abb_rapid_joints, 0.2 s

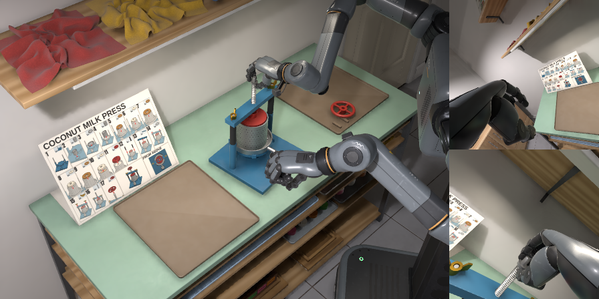R joints 99 47 -108 112 40 -96 131, 635 -114 1123, 38 -28 -88, 71 -53 47, 15, tips 15 30 123, 25 63 125, 6 60 123, -13 42 57. L joints -25 72 39 137 61 -62 33, 490 401 1230, 34 0 -94, -94 0 -34, 24, tips 17 -18 124, 26 -74 125, 6 -44 75, -13 -40 66. Torso joints 753. Base. Camera 431 1316 2236, 15 -70 -70, -98 -21 0
T_ROB_R: MoveAbsJ [99.0,46.8,-108.3,111.7,40.2,-95.8,130.7], vmax, fine, tool0;
T_ROB_R: g_MoveTo 14.9;
T_ROB_R: Set_thumb [14.8,30.2,123.3];
T_ROB_R: Set_index [25.0,63.4,124.8];
T_ROB_R: Set_middle [5.6,59.8,123.1];
T_ROB_R: Set_ring [-13.4,41.8,57.1];
T_ROB_L: MoveAbsJ [-24.5,71.6,39.0,137.4,61.1,-61.8,32.6], vmax, fine, tool0;
T_ROB_L: g_MoveTo 24.0;
T_ROB_L: Set_thumb [16.7,-18.4,123.6];
T_ROB_L: Set_index [26.0,-73.9,124.8];
T_ROB_L: Set_middle [5.6,-43.9,74.9];
T_ROB_L: Set_ring [-13.1,-40.4,66.4];
Set_torso [752.8];
Set_base [0.0,0.0,0.0];

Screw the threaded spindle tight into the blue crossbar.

T_ROB_R: MoveAbsJ [99.3,53.4,-111.4,116.7,30.5,-85.3,126.3], vmax, fine, tool0;
T_ROB_R: g_MoveTo 16.2;
T_ROB_R: Set_thumb [15.3,29.1,123.4];
T_ROB_R: Set_index [25.0,64.3,124.9];
T_ROB_R: Set_middle [5.6,60.1,122.7];
T_ROB_R: Set_ring [-13.2,41.1,57.7];
T_ROB_L: MoveAbsJ [-24.5,71.6,38.8,137.7,60.7,-61.7,33.0], vmax, fine, tool0;
T_ROB_L: g_MoveTo 24.5;
T_ROB_L: Set_thumb [16.8,-17.8,123.6];
T_ROB_L: Set_index [25.4,-73.5,124.8];
T_ROB_L: Set_middle [5.6,-43.9,75.0];
T_ROB_L: Set_ring [-13.2,-40.4,66.5];
Set_torso [754.7];
Set_base [0.1,0.0,0.0];
